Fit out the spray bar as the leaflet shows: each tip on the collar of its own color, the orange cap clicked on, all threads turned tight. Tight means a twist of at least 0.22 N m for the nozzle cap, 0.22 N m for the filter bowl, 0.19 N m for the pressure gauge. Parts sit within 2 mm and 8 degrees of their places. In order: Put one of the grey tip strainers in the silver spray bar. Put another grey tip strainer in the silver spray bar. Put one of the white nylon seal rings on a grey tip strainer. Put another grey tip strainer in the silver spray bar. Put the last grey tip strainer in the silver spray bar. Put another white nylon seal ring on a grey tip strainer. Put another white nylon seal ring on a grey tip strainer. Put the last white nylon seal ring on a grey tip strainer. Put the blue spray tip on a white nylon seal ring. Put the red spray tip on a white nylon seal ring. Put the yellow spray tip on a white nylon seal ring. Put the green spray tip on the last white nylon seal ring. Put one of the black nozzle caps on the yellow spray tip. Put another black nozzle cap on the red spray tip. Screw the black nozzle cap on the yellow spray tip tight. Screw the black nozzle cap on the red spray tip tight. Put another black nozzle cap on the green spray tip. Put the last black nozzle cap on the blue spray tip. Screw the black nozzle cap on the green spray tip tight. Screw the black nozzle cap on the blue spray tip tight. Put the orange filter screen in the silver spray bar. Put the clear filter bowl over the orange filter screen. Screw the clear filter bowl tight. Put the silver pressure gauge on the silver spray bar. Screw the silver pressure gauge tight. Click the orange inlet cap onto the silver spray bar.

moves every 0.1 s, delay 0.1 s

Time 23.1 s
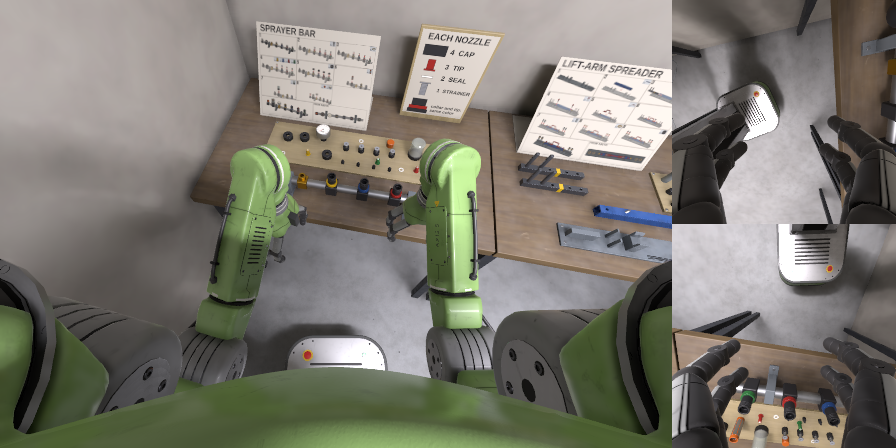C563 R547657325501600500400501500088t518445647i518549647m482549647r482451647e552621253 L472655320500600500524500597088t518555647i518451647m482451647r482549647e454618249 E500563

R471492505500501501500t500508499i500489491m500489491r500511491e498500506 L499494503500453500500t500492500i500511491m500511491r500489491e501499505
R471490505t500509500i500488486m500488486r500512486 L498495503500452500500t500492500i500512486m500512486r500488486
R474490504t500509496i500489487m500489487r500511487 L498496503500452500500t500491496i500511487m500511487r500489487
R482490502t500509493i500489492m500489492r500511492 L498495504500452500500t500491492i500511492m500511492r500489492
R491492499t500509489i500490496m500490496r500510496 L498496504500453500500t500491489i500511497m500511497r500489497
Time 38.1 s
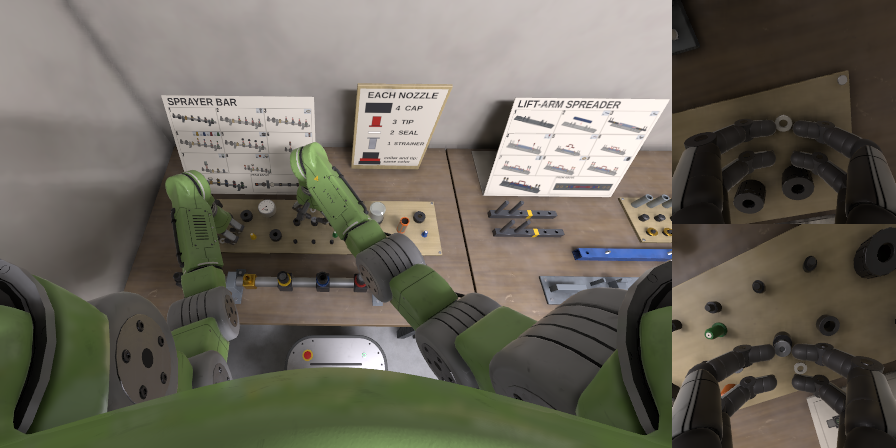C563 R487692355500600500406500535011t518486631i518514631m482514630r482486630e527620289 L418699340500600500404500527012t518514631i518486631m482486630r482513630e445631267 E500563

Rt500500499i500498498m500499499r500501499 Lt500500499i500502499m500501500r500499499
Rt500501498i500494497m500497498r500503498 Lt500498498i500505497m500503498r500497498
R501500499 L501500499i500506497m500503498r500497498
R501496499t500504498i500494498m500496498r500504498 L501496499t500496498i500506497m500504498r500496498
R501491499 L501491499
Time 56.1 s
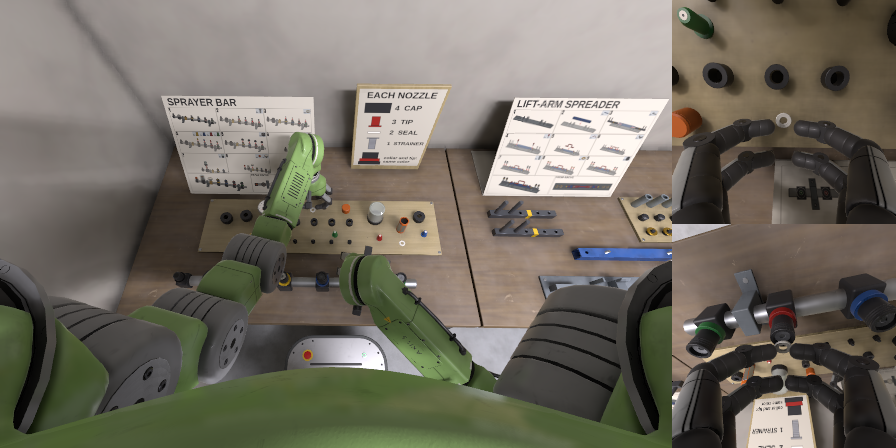C563 R519670306507591540402500518011t518486631i518514631m482508629r482491629e570628229 L484696367499600500400499501018t518517631i518483631m482483630r482516630e465625292 E500563

R499502498t500502499i500497498 L499504499t500497499i500503499m500503500r500498500
Rt500501500i500499500 L499501499t500494499i500506499m500505500r500496500
Rt500499500i500501500 Lt500495500i500505500r500495500
Rt500498500i500502500m500502500r500498500 Lt500496500i500505500m500505500r500495500
Rt500497500i500503500m500503500r500497500 Lt500500499i500502499m500501499r500499499
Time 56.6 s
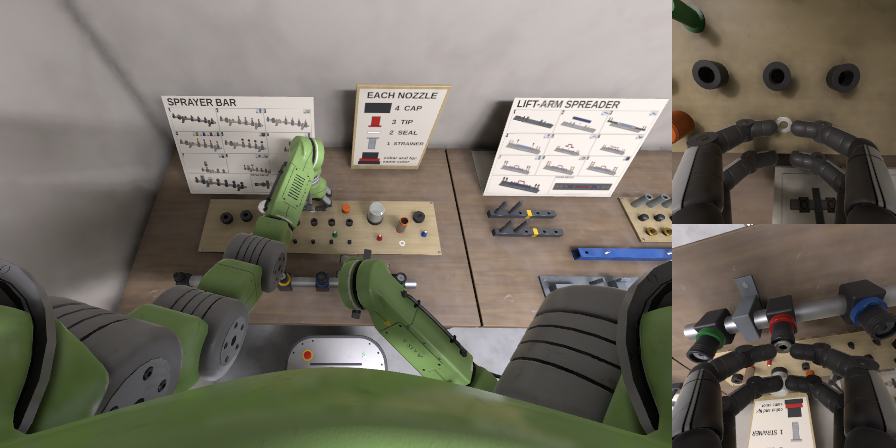C563 R519671305507591540402499518012t518486631i518514631m482508629r482491629e571628229 L484699367500600500400500501012t518514631i518486631m482487630r482513630e465626293 E500563

R500498499t500497500i500504500m500507501r500493501 Lt500498498i500505497m500503498r500497498
R501496501500497500500i500502500
R505494511498485500500m500505501 L499497499t500496498i500506497m500504498r500497498
R510494522496471499500t500500499i500500499e480502489 L500492498i500506498r500498499
R515497525494461499500m500502500r500499500e471504492 L501485492
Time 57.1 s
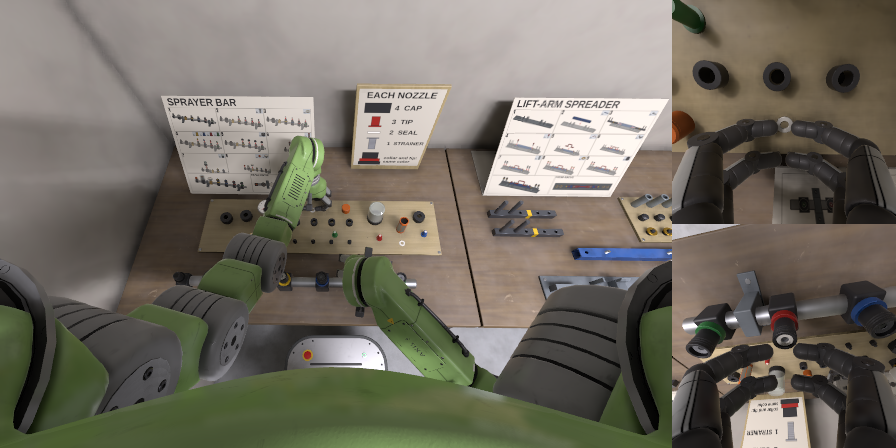C563 R521670308501592538400500504019t518482631i518517631m482515630r482484630e567628226 L483698367499600500400499501012t518514631i518486630m482492628r482509628e465626292 E500563

R519503522494456498500 L502482484m500501500
R520507519494452497500 L504479474
R520509517494450496500 L506478463
R520510515495448494500 L508477456
R520511514497447493500 L508478453
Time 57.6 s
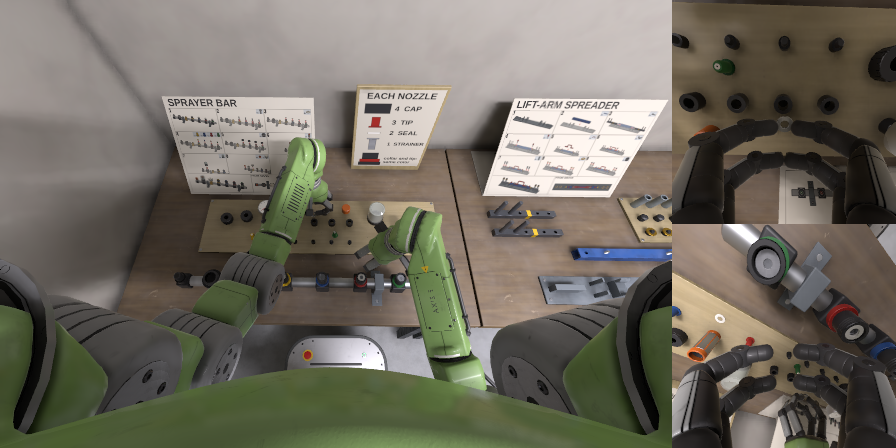C563 R530673319480596518431499427018t518482630i518517630m482517630r482484630e554629235 L486688354500600501400500501011t518514631i518486631m482493628r482508628e463631277 E500563

R520512513498446492500 L509479451
R520513512499446491500 L509481450
R519515511500446491500 L508482451
R519516510502446491500 L508482450
R520519509504447492500 L508484453
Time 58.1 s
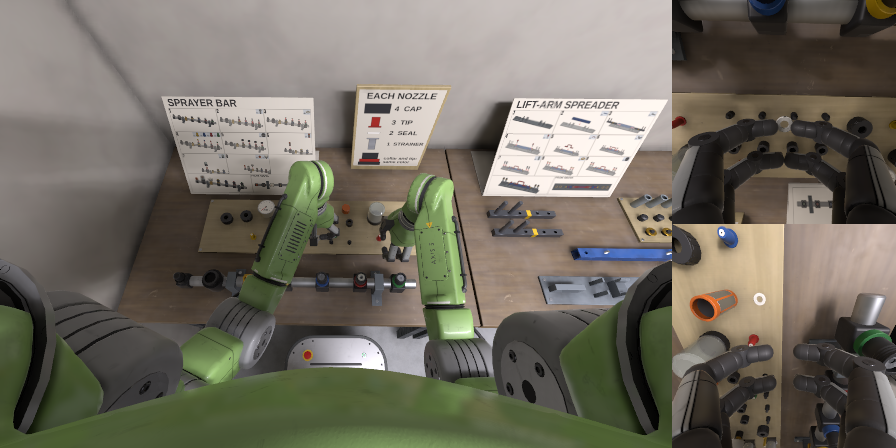C563 R541681325487599497524500403018t518482630i518517630m482517630r482484630e552625251 L490678328500600502400500501011t518514631i518486631m482493628r482508628e459632257 E500563

R521522509505448492500 L507487457
R518522507505456494500 L506490465
R512520504504468496500 L505494474
R506514502503482498500 L503498484
R502506501502493499500 L501500493
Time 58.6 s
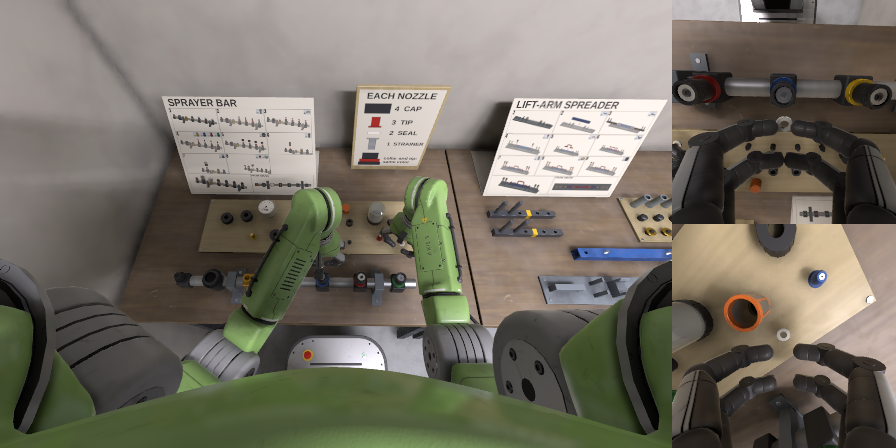C563 R550692330500600499585500447018t518482630i518517630m482517630r482484630e552626254 L494672310500600501400499501011t518514631i518486631m482493628r482508628e454631247 E500563

R500500500 L500500498
hold
hold
R500500499 L500500498
R499506498 L500501493
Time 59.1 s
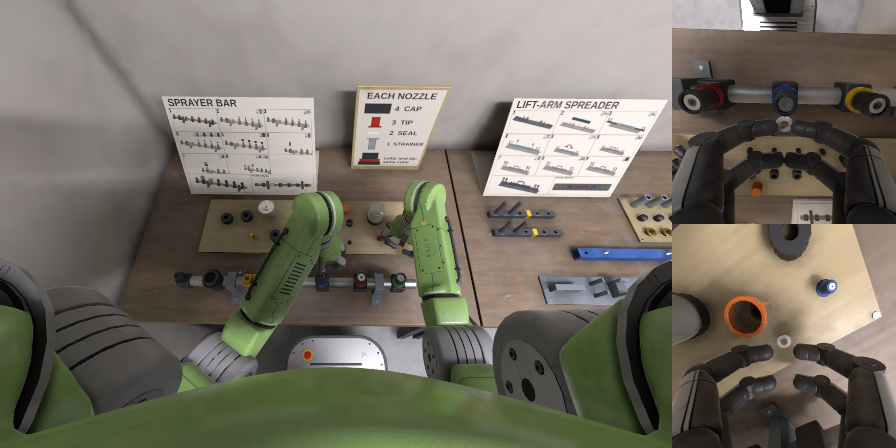C563 R550693330500600500586500450018t518482630i518517630m482517630r482484630e552626253 L494672310499600500400499501011t518514631i518486631m482493628r482508628e454631247 E500563

R499512498e500499499 L499502487500499499500
R499513498 L499502487
R499511499 L500503491500500500500
R499508499 L500503495
R500504499t500503500i500497500m500498500r500502500 L500502498t500497498i500505497
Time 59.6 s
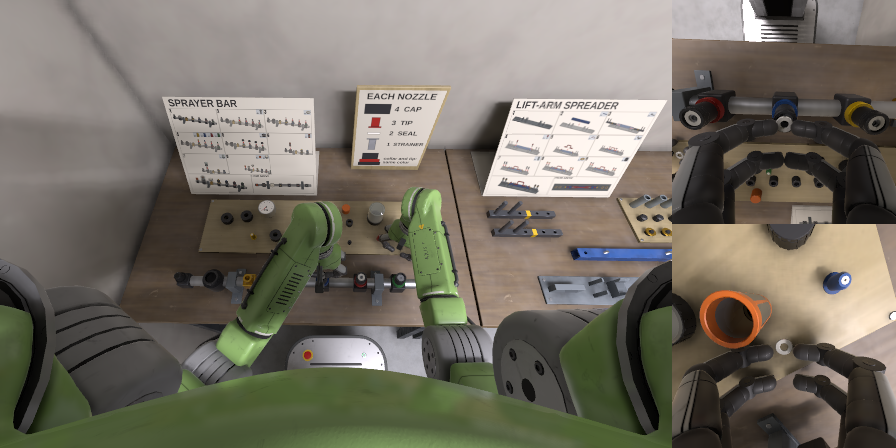C563 R550699330500600500586500449018t518482630i518517630m482517630r482484630e552627254 L494674305500600500400500500011t518514631i518486631m482493628r482508628e452633244 E500563

Rt500505500i500495500m500495500r500504500 Lt500499499i500502499
Lt500501500i500499500m500499500r500501500
R500500499t500504500i500495500m500495500r500504500 Lt500502500i500498500m500498500r500502500
Rt500500499i500498499m500499499r500501499 Lt500503500i500497500m500497500r500503500
Rt500502498i500495497m500497498r500503498 L500498499t500503500i500497500m500493501r500506501
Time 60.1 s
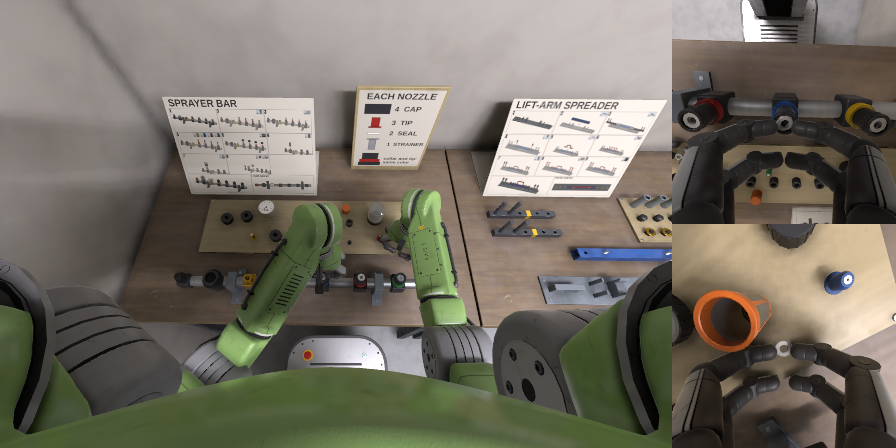C563 R550700330500600500586500449012t518486631i518514631m482512630r482488630e552627253 L494674305500600500400500501014t518515631i518485631m482492628r482509628e452633244 E500563

R500500499 L500494499m500493502r500506502
R500496500t500504499i500494498m500497499r500504499 L500482500m500494502r500505502
R500491499500502500500 L500472500
R497481497500513500500 L499472499m500498501r500502501
R494473494500527500500t500504498i500494497 L499478498
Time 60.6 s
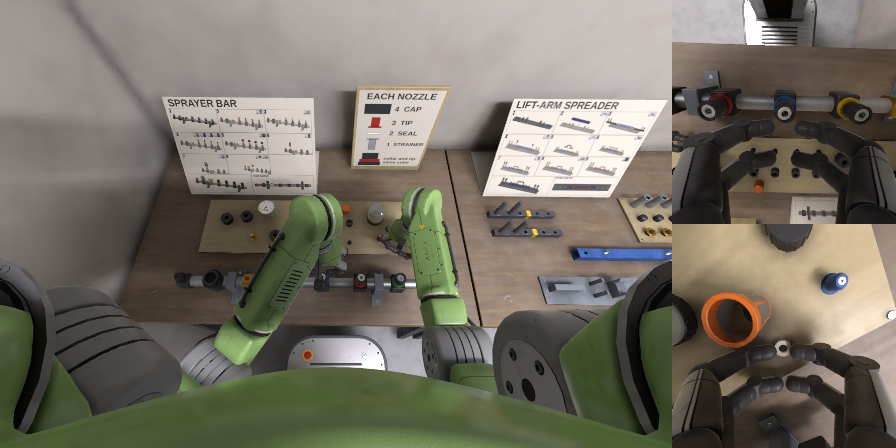C563 R550696329500600500582500443012t518486631i518514631m482509628r482492628e552626252 L494665305500600500400500500019t518518631i518483631m482484630r482516630e453628245 E500563

R491468490500540500500 L500487498t500499500
R489468487500548501500
R487470486500552501500
R487473485499553500500
R488476483499554500500
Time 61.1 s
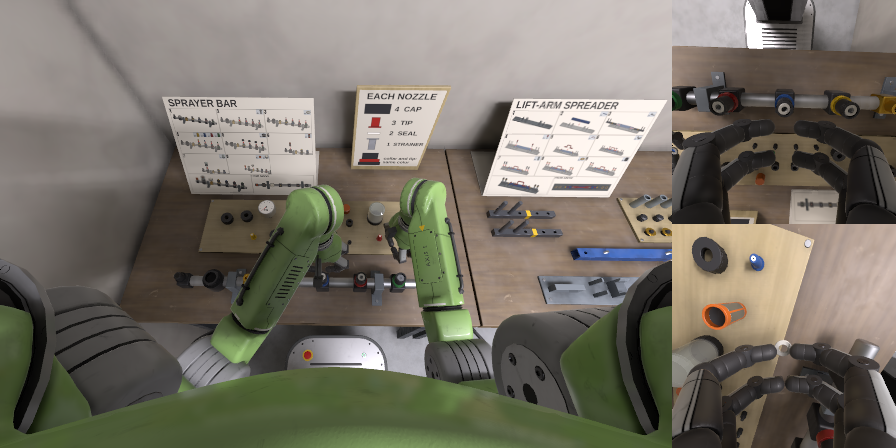C563 R544680323500600501510501401012t518486631i518514631m482508628r482492628e552625246 L494662305500600500400500501018t518517631i518483631m482484630r482517630e453625245 E500563

R487478480499554501500
R487482474499552501500
R488487470499548500500
R491496472499536500500
R495502478499524501500
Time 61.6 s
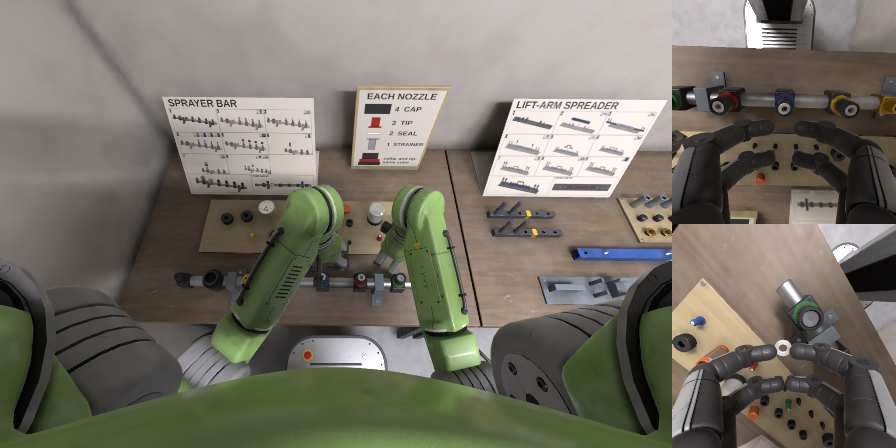C563 R538672310500600501430501429012t518486631i518514631m482508628r482492628e554626236 L494662305500600500400500500018t518517631i518483631m482484630r482517630e453625245 E500563

R498504488499512501500
R500502496
hold
hold
hold
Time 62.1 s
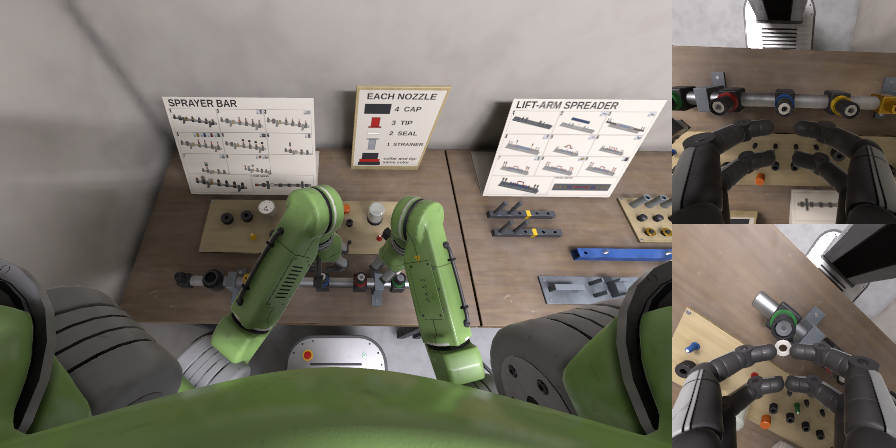C563 R538673307499600501423500437012t518486631i518514631m482508628r482492628e555626234 L494662305500600500400500500018t518517631i518483631m482484630r482517630e453625245 E500563

hold
Lt500502503i500498502m500497503r500502503
Lt500514512i500486511m500486512r500514512
Lt500531516i500465517m500465517r500535517
Lt500548513i500456514m500456514r500544514
Lt500542505i500461506m500461506r500539506
Lt500527499i500473499m500473499r500527499
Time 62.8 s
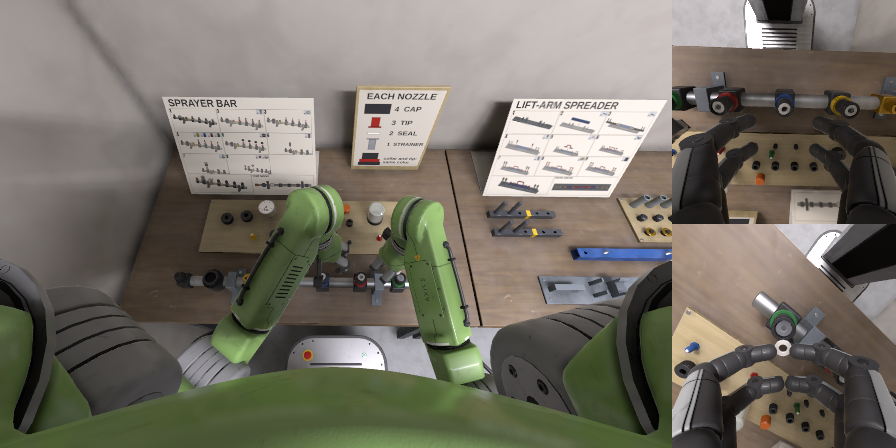C563 R538673307499600500423500436012t518486631i518514631m482508628r482492628e555626234 L494662305500600500400500500078t518547648i518453648m482453648r482547648e453625245 E500563

hold
hold
hold
R503500494 Lt500490500i500505500m500505500r500495500
R506501490 L500500500500501500500t500486500i500511500m500510500r500489500
